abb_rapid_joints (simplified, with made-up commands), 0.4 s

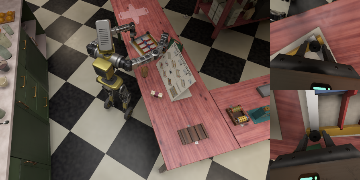R joints 85 35 -80 43 -98 92 -152, 592 -361 1001, 0 0 -100, 35 94 0, 50. L joints 82 4 -76 50 -105 95 152, 565 36 998, 0 0 -100, 96 30 0, 50. Torso joints 469. Base. Camera -780 -822 2547, 41 27 -87, 50 -87 -3
T_ROB_R: MoveAbsJ [84.9,35.3,-80.0,43.3,-98.1,91.8,-152.0], v10, fine, tool0;
T_ROB_R: g_MoveTo 49.8;
T_ROB_L: MoveAbsJ [82.1,3.9,-76.0,49.9,-104.7,95.1,151.5], v10, fine, tool0;
T_ROB_L: g_MoveTo 49.8;
Set_torso [469.0];
Set_base [0.0,0.0,0.0];

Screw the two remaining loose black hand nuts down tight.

T_ROB_R: MoveAbsJ [84.9,35.4,-79.9,43.3,-98.1,91.8,-152.0], v10, fine, tool0;
T_ROB_R: g_MoveTo 7.2;
T_ROB_L: g_MoveTo 0.0;
